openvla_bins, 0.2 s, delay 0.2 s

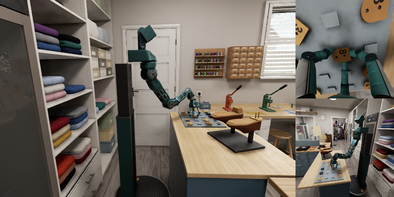R 446 171 1487, 1 98 21, -71 -14 69, 39, tips 0 -39 152, 20 11 153, -18 11 152. Base. Camera 1433, -2 -98 -21

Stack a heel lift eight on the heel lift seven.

138 111 106 128 126 128 42 128 128 128 128 128 128 128 128 128 128 128 128
